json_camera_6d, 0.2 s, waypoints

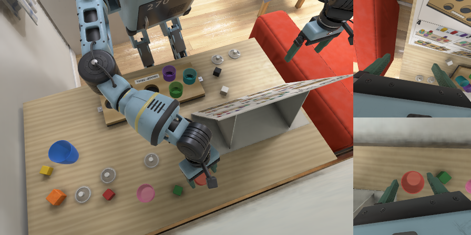R 85 190 655, 20 64 74, -82 52 -23, 76. L 431 -219 688, 0 41 91, -94 31 -14, 110. Base. Camera 732, -1 -41 -91
{"right": {"position": [0.085, 0.190, 0.655], "rotation": [0.534, 0.564, -0.630, -0.823, 0.519, -0.232], "gripper": 0.076}, "left": {"position": [0.431, -0.219, 0.688], "rotation": [0.337, 0.857, -0.390, -0.942, 0.306, -0.140], "gripper": 0.110}, "base": [0.000, 0.000, 0.000]}

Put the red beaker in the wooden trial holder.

{"right": {"position": [0.085, 0.193, 0.661], "rotation": [0.534, 0.564, -0.630, -0.823, 0.518, -0.233], "gripper": 0.036}, "left": {"position": [0.431, -0.219, 0.688], "rotation": [0.337, 0.857, -0.390, -0.942, 0.307, -0.140], "gripper": 0.110}, "base": [0.000, 0.000, 0.000]}
